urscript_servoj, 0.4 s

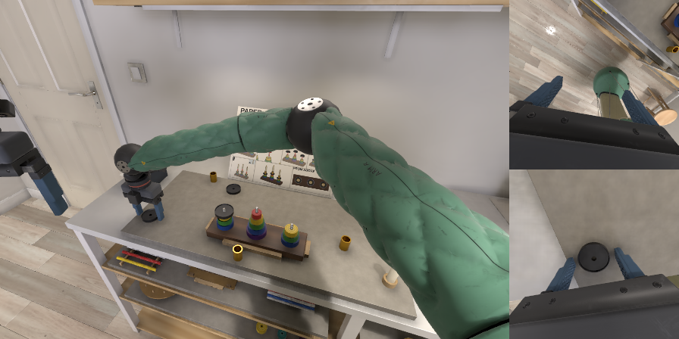R joints 95 -6 -109 75 -81 73 -81, 735 322 33, 0 0 -100, -34 -94 0, 73. L joints 124 80 -98 140 -67 102 -118, 447 364 326, 0 0 -100, 0 -100 0, 110. Torso joints 608. Camera 151 4 586, 83 -4 -55, -4 -100 1
servoj([1.6542, -0.1121, -1.8953, 1.3136, -1.4051, 1.2678, -1.4079]) # right
rq_move(87) # right
servoj([2.1674, 1.4042, -1.7115, 2.4492, -1.1671, 1.7753, -2.0617]) # left
rq_move(0) # left
set_torso([0.608])

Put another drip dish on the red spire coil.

servoj([1.6524, -0.1114, -1.8947, 1.3126, -1.4041, 1.2676, -1.4096]) # right
rq_move(212) # right
